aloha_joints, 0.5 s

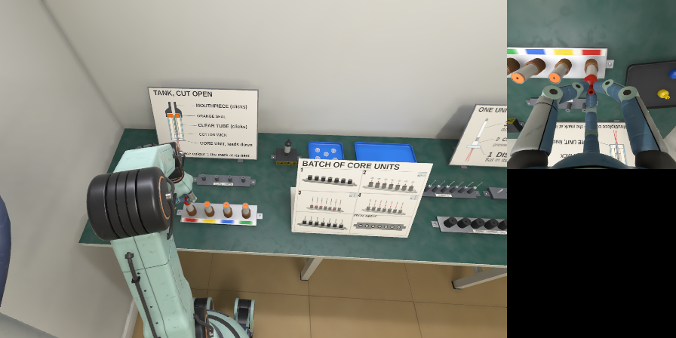R joints -13 12 116 -3 42 -44, 388 96 130, 0 0 -100, 51 86 0, 9, tips 0 -13 146, 10 6 146, -11 6 146. Torso joints 218. Base. Camera -42 -171 996, 54 3 -84, 3 -100 -2
[-0.233, 0.215, 2.027, -0.053, 0.729, -0.764, 0.06, 0.000, -0.013, 0.146, 0.010, 0.006, 0.146, -0.011, 0.006, 0.146, 0.218, 0.000, 0.000, 0.000]

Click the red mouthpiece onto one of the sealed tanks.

[-0.216, 0.214, 2.081, 0.003, 0.626, -0.825, 0.00, 0.000, -0.007, 0.144, 0.004, 0.001, 0.143, -0.003, 0.002, 0.142, 0.218, 0.000, 0.000, 0.000]
